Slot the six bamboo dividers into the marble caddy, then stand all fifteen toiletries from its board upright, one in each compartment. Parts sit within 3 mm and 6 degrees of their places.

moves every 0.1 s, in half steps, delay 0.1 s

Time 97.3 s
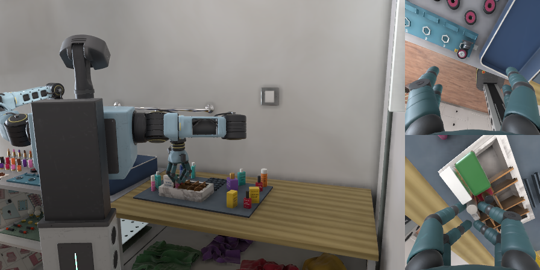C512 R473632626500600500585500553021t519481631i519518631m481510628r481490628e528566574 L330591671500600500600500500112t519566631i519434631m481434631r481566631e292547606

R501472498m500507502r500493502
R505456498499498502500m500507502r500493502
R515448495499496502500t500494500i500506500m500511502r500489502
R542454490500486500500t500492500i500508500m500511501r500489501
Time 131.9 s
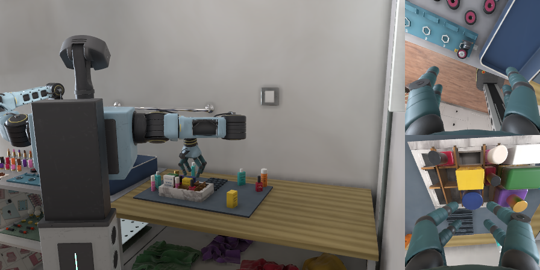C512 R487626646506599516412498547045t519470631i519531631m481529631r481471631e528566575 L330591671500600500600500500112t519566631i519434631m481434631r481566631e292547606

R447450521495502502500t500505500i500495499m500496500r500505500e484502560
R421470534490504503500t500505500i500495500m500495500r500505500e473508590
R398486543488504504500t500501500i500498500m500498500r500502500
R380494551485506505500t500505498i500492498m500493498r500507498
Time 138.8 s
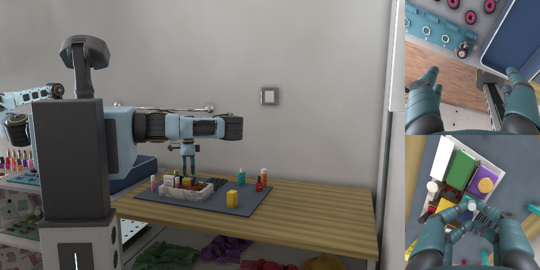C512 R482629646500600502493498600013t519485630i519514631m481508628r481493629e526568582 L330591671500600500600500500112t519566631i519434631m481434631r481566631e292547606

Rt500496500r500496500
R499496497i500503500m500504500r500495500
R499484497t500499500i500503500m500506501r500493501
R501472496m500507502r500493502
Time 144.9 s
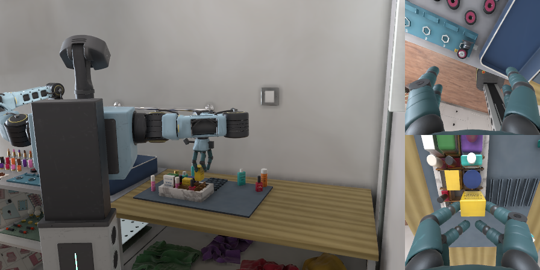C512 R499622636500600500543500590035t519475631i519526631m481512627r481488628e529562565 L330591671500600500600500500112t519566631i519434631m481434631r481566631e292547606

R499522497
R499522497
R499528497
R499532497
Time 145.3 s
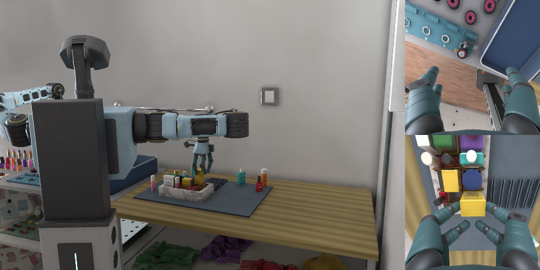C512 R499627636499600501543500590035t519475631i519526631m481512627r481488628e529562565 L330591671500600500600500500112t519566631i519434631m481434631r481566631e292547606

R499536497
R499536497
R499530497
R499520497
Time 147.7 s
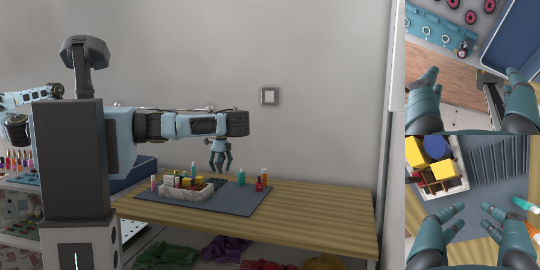C512 R525623636499600500570501572026t519479631i519521631m481522631r481479631e529560560 L330591671500600500600500500112t519566631i519434631m481434631r481566631e292547606

R645492501501552498500t499500500i500499500m500499500r500501500
R637494500499550497500i500502501m500500501
R620498500499544497500t500497501
R598504501500538496500
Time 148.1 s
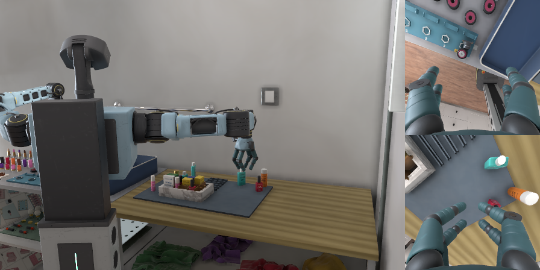C512 R551622637499600500589501546022t518481631i519519631m481520631r481481631e529561564 L330591671500600500600500500112t519566631i519434631m481434631r481566631e292547606

R568518500501526496500
R541532498501516496500
R518534498
R505528498
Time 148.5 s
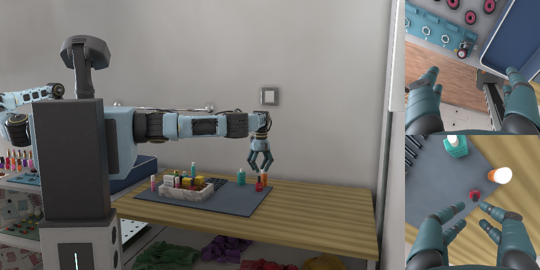C512 R563626637499600500595501531024t519480631i519520631m481520631r481480631e529563568 L330591671500600500600500500112t519566631i519434631m481434631r481566631e292547606

R499516497
R498506499
hold
hold
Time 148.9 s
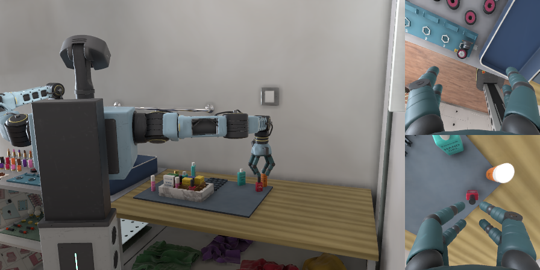C512 R563629637500600500595500531024t519480631i519520631m481520631r481480631e529563569 L330591671500600500600500500112t519566631i519434631m481434631r481566631e292547606

hold
hold
hold
R496498499
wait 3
R496506499500502500500
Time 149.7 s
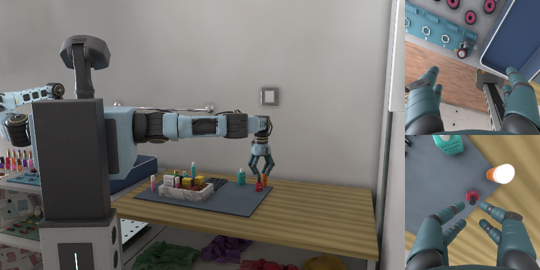C512 R563629637500600500595500531024t519480631i519520631m481520631r481480631e529563568 L330591671500600500600500500112t519566631i519434631m481434631r481566631e292547606

R496516499
R496526499
R497530497500502500500
R497526497
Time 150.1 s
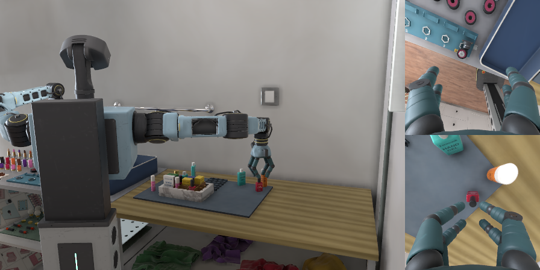C512 R563632637500600500595500530024t519480631i519520631m481520631r481480631e529564569 L330591671500600500600500500112t519566631i519434631m481434631r481566631e292547606

R499518497t500505500i500495500m500495500r500504500
R499510497t500510500
Rt500505500i500494500m500495500r500504500
R498500499t500505500i500494500m500495500r500504500
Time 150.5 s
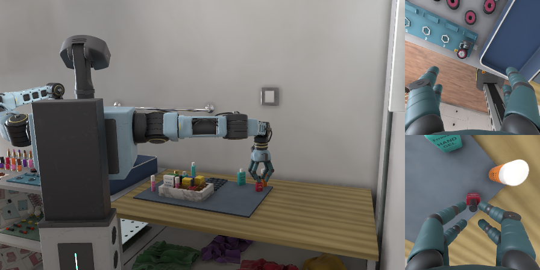C512 R563636637500600500595500530014t519486631i519516631m481516631r481483631e529564570 L330591671500600500600500500112t519566631i519434631m481434631r481566631e292547606

Rt499500500i500499500m500495500r500504500
Rr500504500
Rt500503499i500495498m500497499r500502499
Rt501507498i500488496m500492497r500507497
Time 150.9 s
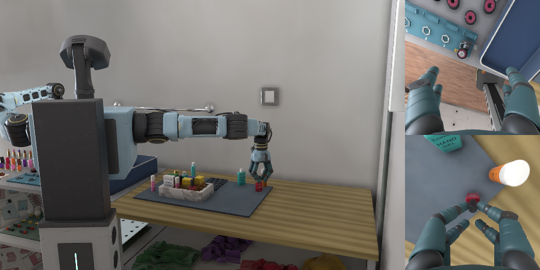C512 R563636637500600500596500530012t518487631i519515632m481511631r481487631e529565570 L330591671500600500600500500112t519566631i519434631m481434631r481566631e292547606

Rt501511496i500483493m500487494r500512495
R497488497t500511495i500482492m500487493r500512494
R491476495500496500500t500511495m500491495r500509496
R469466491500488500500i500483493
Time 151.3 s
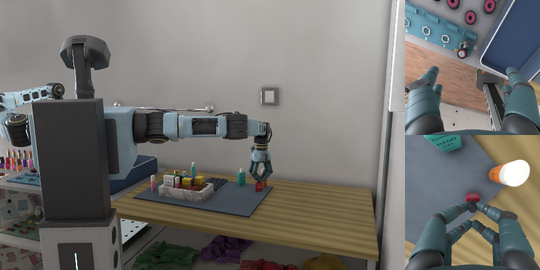C512 R562635637500600500595500530009t519489631i519513631m481505628r481493628e529564569 L330591671500600500600500500112t519566631i519434631m481434631r481566631e292547606

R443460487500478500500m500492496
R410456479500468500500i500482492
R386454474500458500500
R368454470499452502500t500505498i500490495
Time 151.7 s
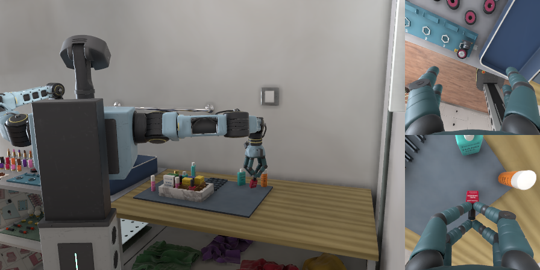C512 R552628635501600500590499543000t519494628i519506629m481505628r481493628e529559560 L330591671500600500600500500112t519566631i519434631m481434631r481566631e292547606

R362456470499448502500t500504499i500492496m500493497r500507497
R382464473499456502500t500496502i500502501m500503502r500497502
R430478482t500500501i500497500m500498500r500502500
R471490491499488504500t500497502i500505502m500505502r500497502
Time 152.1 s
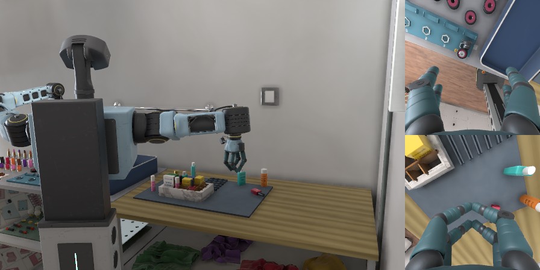C512 R529621630501600501574498567000t519492630i519506629m481506629r481492629e528555553 L330591671500600500600500500112t519566631i519434631m481434631r481566631e292547606

hold
hold
Ri500502501m500502501
R501498496502500501500
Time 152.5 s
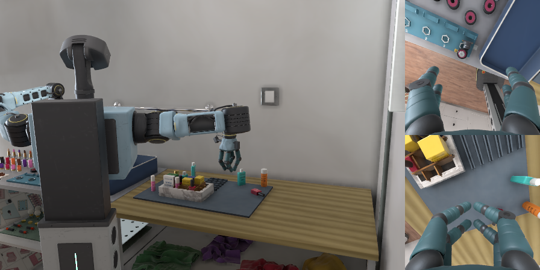C512 R528620629500600500572500569004t519490631i519510631m481510630r481490630e528555553 L330591671500600500600500500112t519566631i519434631m481434631r481566631e292547606

R508500495505502504500
R524502492511504511500t500491500i500508500m500508500r500491500
R548510486524506522500t500490500i500509500m500509500
R570518477539510534500
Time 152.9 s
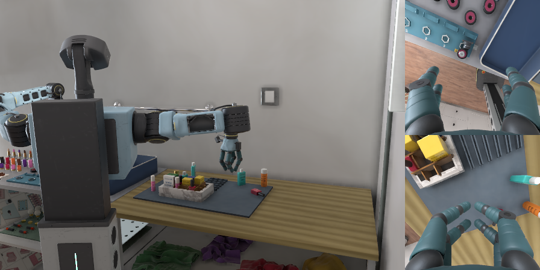C512 R529621629497600503573500569008t519488631i519512631m481512631r481488631e528555551 L330591671500600500600500500112t519566631i519434631m481434631r481566631e292547606

R590526472550514542500
R601530470555516546500
R606532469560516546500
R601532470559516543500
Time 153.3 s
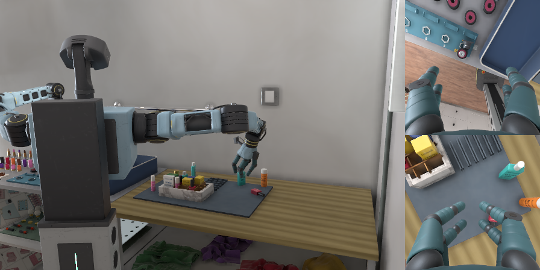C512 R546626625471589534578502563023t519480631i519520631m481519631r481481631e526556542 L330591671500600500600500500112t519566631i519434631m481434631r481566631e292547606

R592528472555514536500e506564517 Le502498501
R577524478549512529500e509570533
R558520483537510522500e507562539
R538518489525508514500e507542539
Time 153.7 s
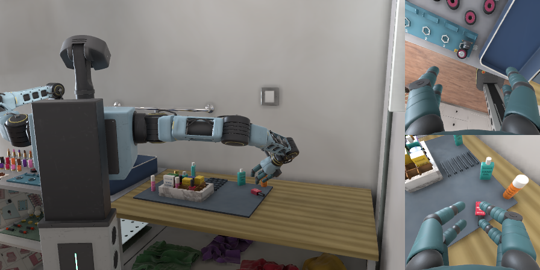C512 R560630621457567560582501557024t519480631i519520631m481519631r481481631e527565544 L330591671500600500600500500112t519566631i519434631m481434631r481566631e292547606

R518526498e503530531
R502534505e504526525
R495532507e502522518
R494524504e502516511
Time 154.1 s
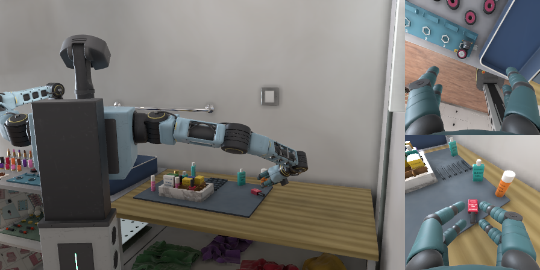C512 R565635622456557569584500554024t519480631i519520631m481519631r481481631e527573551 L330591671500600500600500500112t519566631i519434631m481434631r481566631e292547606

R496514500500500500500
hold
hold
hold
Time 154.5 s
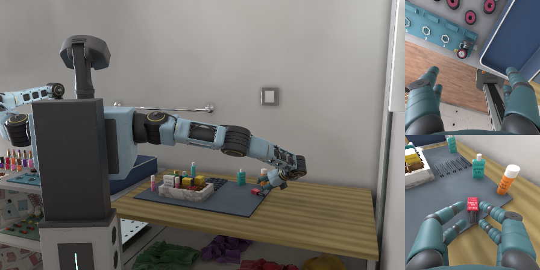C512 R564638622455557569584500554024t519480631i519520631m481519631r481481631e527574552 L330591671500600500600500500112t519566631i519434631m481434631r481566631e292547606

R498502499e491532490
R493514508e483566489
R487528517e475584497
R483536522e478574509
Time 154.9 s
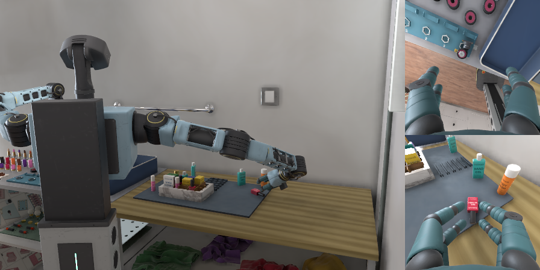C512 R564639622455557569584500554024t519480631i519520631m481519631r481481631e526579551 L330591671500600500600500500112t519566631i519434631m481434631r481566631e292547606

R486530520e480554514
R488520515e487534512
R493508508e493518508
hold
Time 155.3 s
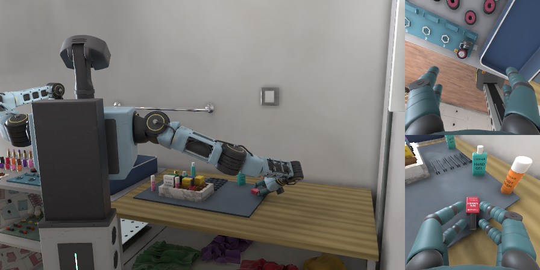C512 R562645626455557569584500554024t519480631i519520631m481519631r481481631e523590552 L330591671500600500600500500112t519566631i519434631m481434631r481566631e292547606

hold
R499498497t500505500i500495500m500495500r500504501
hold
Rt500505500i500495500m500495500r500504500
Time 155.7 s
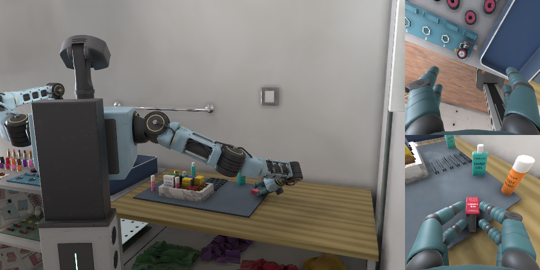C512 R562645627455557569584500554019t519483631i519518631m481517631r481482631e522591553 L330591671500600500600500500112t519566631i519434631m481434631r481566631e292547606

Rt500505500i500495500m500495500r500506500
Rt500502499i500497499m500497499r500503499
Rt500505498i500492497m500492497r500508497
Rt500507496i500488494m500487494r500513494
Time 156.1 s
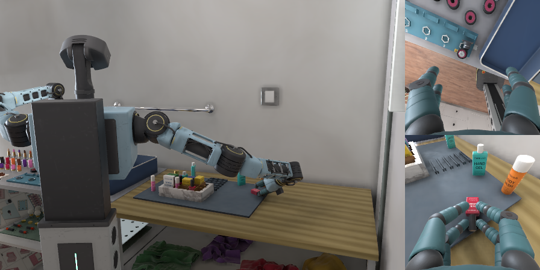C512 R562645626455557569584500554009t519488631i519512631m481514631r481486631e522591553 L330591671500600500600500500112t519566631i519434631m481434631r481566631e292547606

Rt500509496i500486494m500484493r500516493
hold
Rt500502500i500497499m500489496r500511496
Rt500496502i500505502m500497499r500504499
hold
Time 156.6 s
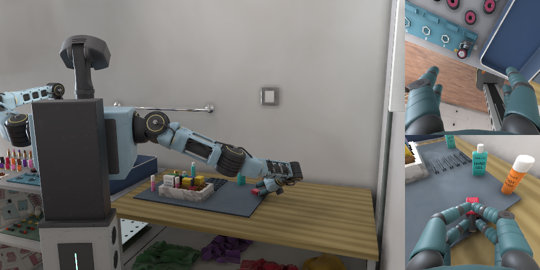C512 R562645626455557569584500554000t519492629i519505628m481512630r481487631e522591553 L330591671500600500600500500112t519566631i519434631m481434631r481566631e292547606

hold
Rt500503499i500496498m500491496r500510496
Rt500507497i500490495m500485493r500516493
Rt500507497i500490495m500485493
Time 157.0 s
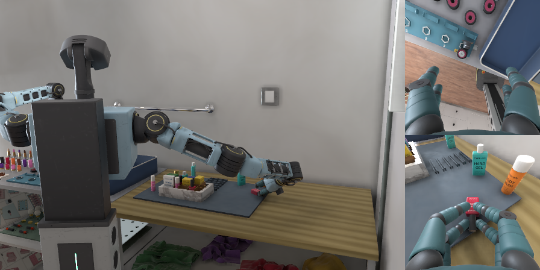C512 R562645626455557569584500554000t519491629i519507628m481513630r481487631e522591553 L330591671500600500600500500112t519566631i519434631m481434631r481566631e292547606

Ri500493497
Rt500498501i500502501m500494498r500506498
Rt500497501i500505502m500497499r500503498
Rr500504499
Rt499500500i500500501m500494498r500507498
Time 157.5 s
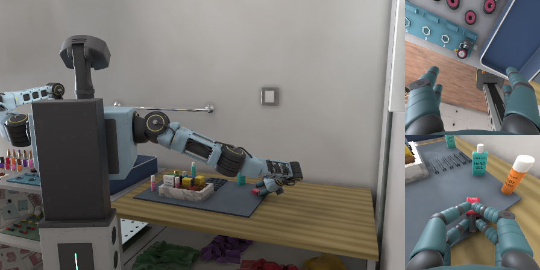C512 R562645626455557569584500554000t519491629i519507628m481513630r481487631e522591553 L330591671500600500600500500112t519566631i519434631m481434631r481566631e292547606

Rt500505498i500493497m500488495r500513495
Rt500507497i500489495m500485493r500516493
Ri500492496
Rt500501499i500497498m500489495r500511495
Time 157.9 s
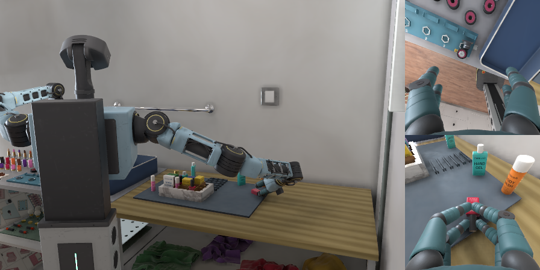C512 R562645626455557569584500554000t519493628i519505628m481513630r481488631e522591553 L330591671500600500600500500112t519566631i519434631m481434631r481566631e292547606

Rt500496502i500504502m500497499r500503499
Ri500505502
Rt500498501m500496499
Rt500503498i500497498m500490496r500509496
Rt500507497i500489495m500484494r500515493
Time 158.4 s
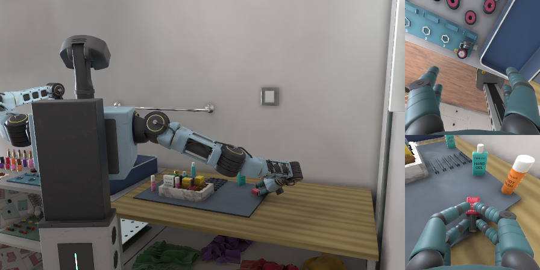C512 R562645626455557569584500554003t519489630i519509629m481513630r481487631e522591553 L330591671500600500600500500112t519566631i519434631m481434631r481566631e292547606

Rr500515493
Rm500485494
Rt500498501i500502501m500494498r500506498
Rt500496501i500505502m500497499r500503499
hold
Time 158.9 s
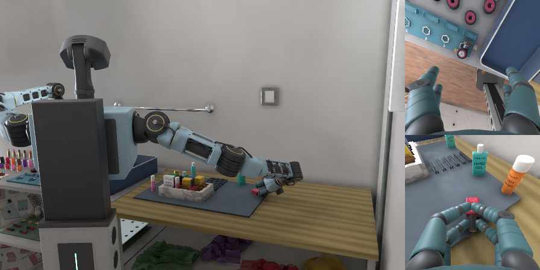C512 R562645626456557569584500554000t519491629i519506628m481513631r481487631e522591553 L330591671500600500600500500112t519566631i519434631m481434631r481566631e292547606

Rt500501500i500501500m500494498r500507498
Rt500505498i500493497m500488495r500513495
Rt500507497i500489495m500485493r500516493
Ri500491496
Rt500502500i500497499m500489496r500511496
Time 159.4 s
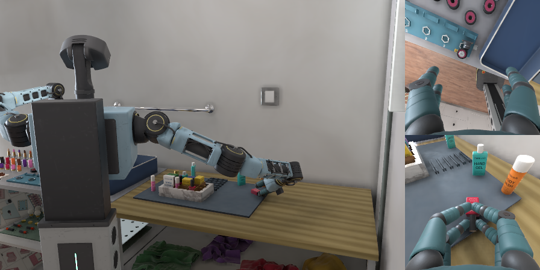C512 R562645626455557569584500554000t519492628i519505628m481513631r481488631e522591553 L330591671500600500600500500112t519566631i519434631m481434631r481566631e292547606

Rt500496502i500505502m500497499r500503499
hold
Rt500498501
Rt500503498i500496498m500490496r500509496
